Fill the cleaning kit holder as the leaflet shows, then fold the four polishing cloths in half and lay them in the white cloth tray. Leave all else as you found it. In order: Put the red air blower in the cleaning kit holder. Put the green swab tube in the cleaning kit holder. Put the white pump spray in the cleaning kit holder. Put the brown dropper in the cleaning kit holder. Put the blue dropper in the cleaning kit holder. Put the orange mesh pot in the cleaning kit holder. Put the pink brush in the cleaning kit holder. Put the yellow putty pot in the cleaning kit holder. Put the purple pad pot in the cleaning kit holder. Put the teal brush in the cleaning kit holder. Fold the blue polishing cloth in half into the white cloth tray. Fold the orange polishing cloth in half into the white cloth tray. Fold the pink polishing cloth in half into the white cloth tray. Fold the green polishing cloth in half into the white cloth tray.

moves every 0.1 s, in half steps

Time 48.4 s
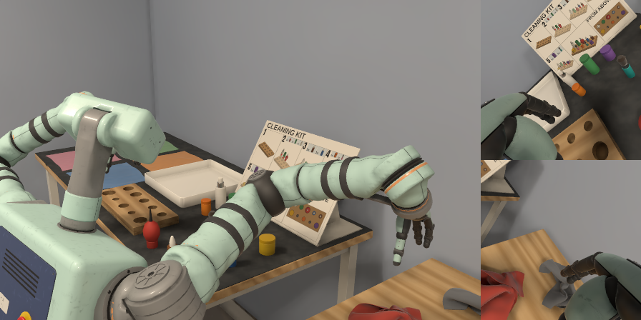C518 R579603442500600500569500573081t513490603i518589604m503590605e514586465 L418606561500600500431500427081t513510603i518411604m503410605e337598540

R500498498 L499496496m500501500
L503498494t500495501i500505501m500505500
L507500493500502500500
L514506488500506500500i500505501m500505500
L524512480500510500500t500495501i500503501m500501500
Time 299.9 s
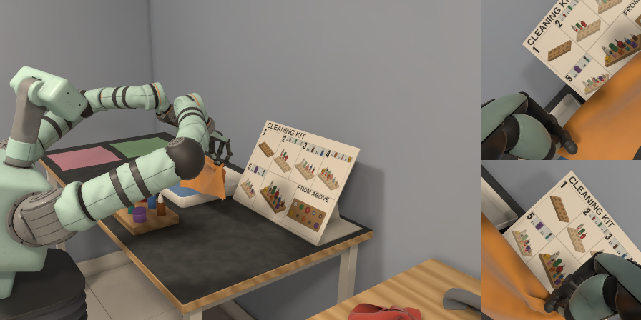C518 R486609577501600500581499558000t510541601i517532601m503549606e471577489 L457609614500600501419500442000t509451597i516470600m504442603e369577631

B493437499
B493441500
B494446500
B495452500
B495459500
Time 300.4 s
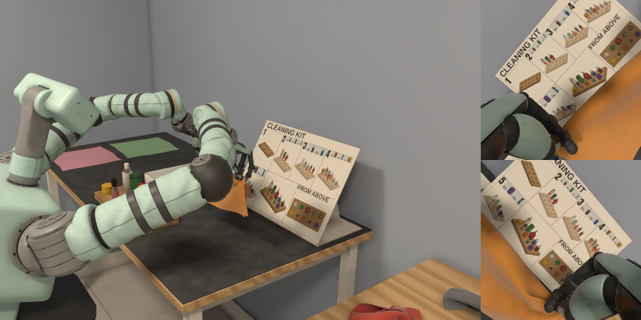C518 R502609549501600500581499558000t510541601i517532601m503549606e487577461 L472609586500600501419501442000t509451597i516470600m504442603e385577603

B496467500
B498476500
B499485500
hold
hold
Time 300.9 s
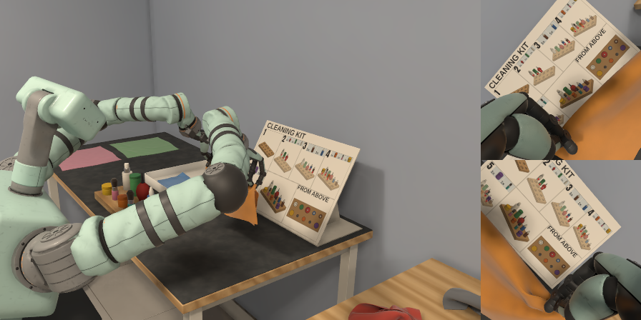C518 R507609538500600500581499558000t510541601i517532601m503549606e492577451 L478609575500600501419500442000t509451597i516470600m504442603e391577593

hold
hold
L499496494
hold
hold
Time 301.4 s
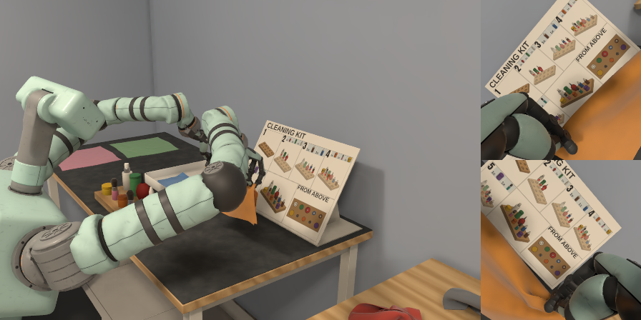C518 R507609539501600500581499558000t510541601i517532601m503549606e492577451 L478609576500600501419500442000t509451597i516470600m504442603e391577593

hold
hold
hold
hold
hold
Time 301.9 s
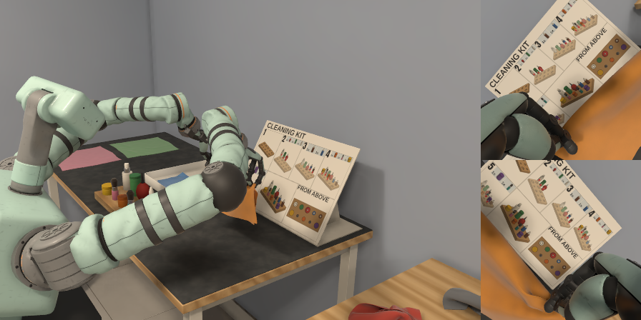C518 R507609539501600500581499558000t510541601i517532601m503549606e492577451 L478609576500600501419500442000t509451597i516470600m504442603e391577593

hold
hold
hold
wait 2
R495498495 L495498495
R491498492 L491498492
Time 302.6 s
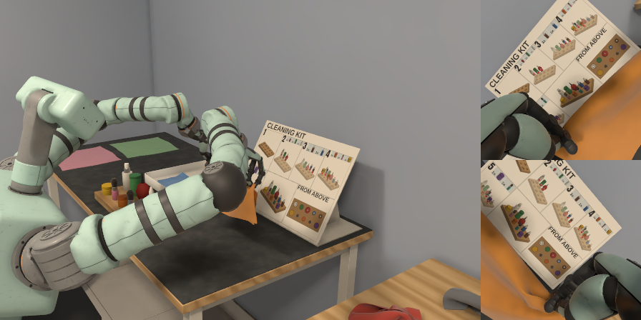C518 R507609539501600500581499558000t510541601i517532601m503549606e492577451 L477609576500600501419500442000t509451597i516470600m504442603e390577593

R486500489 L484500489
R478502484 L478502486
R469502478 L471502481
R466504476 L466502476
R462506473 L462504473
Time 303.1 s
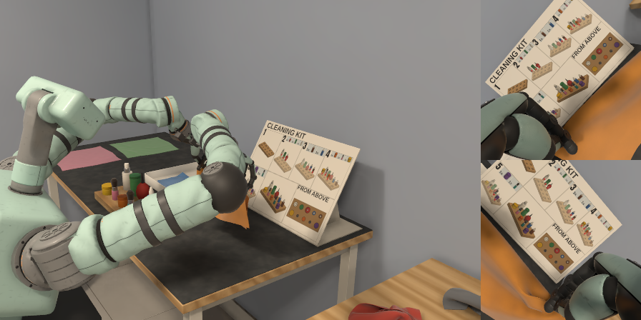C518 R500611535501600500581499558000t510541601i517532601m503549606e492575447 L471611571501600501419501442000t509451597i516470600m504442603e387576595

R462504473 L460506473
R462504473 L460506473
R460506473 L462506473498500502500
R460506473500500502500 L462506471
R462506471 L462506473
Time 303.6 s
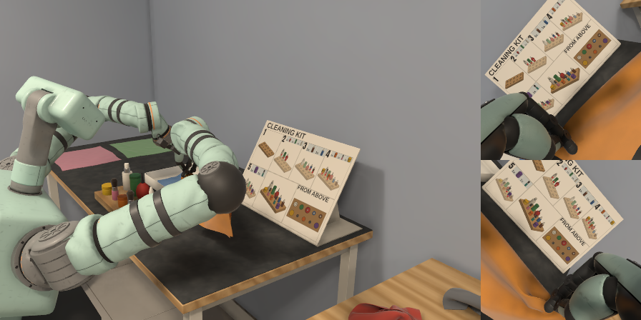C518 R490613527501600501581499558000t510541601i517532601m503549606e492573441 L461613564500600500419500442000t509451597i516470600m504442603e381573596

R462510473 L462510473
R466514476 L464514475
R473524481 L473524481
R482536487 L482534487
R491542494 L491542492
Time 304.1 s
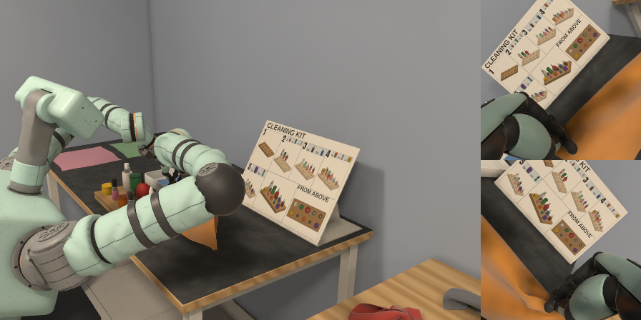C518 R482620522501600500581499558000t510541601i517532601m503549606e492573438 L452620559500600500419500442000t509451597i516470600m504442603e379573597

R500542500 L500542498
R511538508498500502500 L511538506
R520530514497500504500 L520532516498500502500
R527524519 L527524521497500504500
R533520522500500502500 L530518524
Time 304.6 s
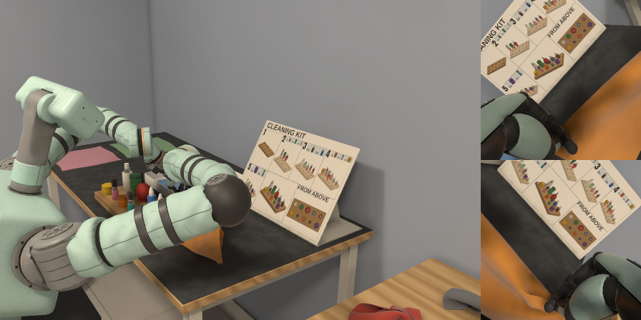C518 R486630525498600499581502558000t510542601i517532601m503549606e495580441 L457630562498600499419498442000t509451597i516470600m504442603e382580598

R532516524500500502500 L533518522498500502500
R532516524500500502500 L533516522498500502500
R533518522498500502500 L532516524498500502500
R531518522498500502500 L530520524498500502500
R531520522500500502500 L531522522500500502500
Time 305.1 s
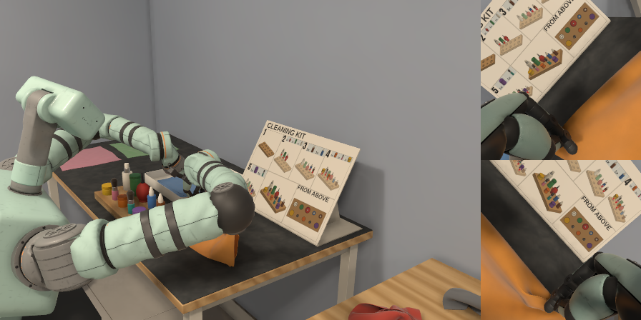C518 R496636531496600496581506558000t510542601i517532601m503549606e496586446 L466636568495600496419494442000t509451597i516470600m504442603e387586598

R531522522499500504500 L529524521500500502500
R529526519497500504500 L529524521498500502500
R527526519 L527526519497500504500
R527526519500500502500 L527526519497500504500
R527526519499500504500 L527526519498500502500
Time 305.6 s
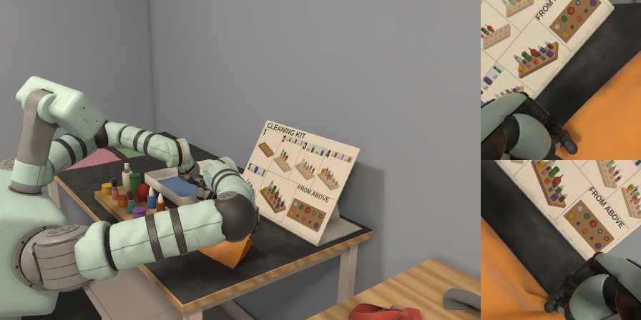C518 R504644537492600494581510558000t510542601i517532601m503549606e497592451 L475644574491599494419489442000t509451597i516470600m504442603e392592597

R527526519497500504500 L527526519498500502500
R527526519497500504500 L527526519498500502500
R525528519 L525526519498500502500
R523526518500500502500 L524524516498500502500
R520520514498500502500 L520520514500500502500
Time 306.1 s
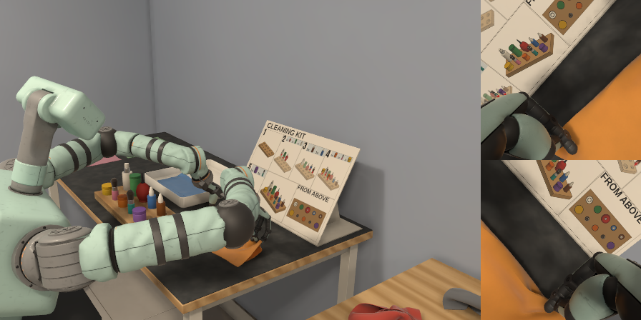C518 R512653543488599492581515557000t510542601i517532601m503549606e496599458 L482652580488599491419485443000t509451597i516470600m504442603e398599595

R515514509 L514516511500500502500
R507510505500500500500 L509510506
R504504503 L506504503
hold
hold
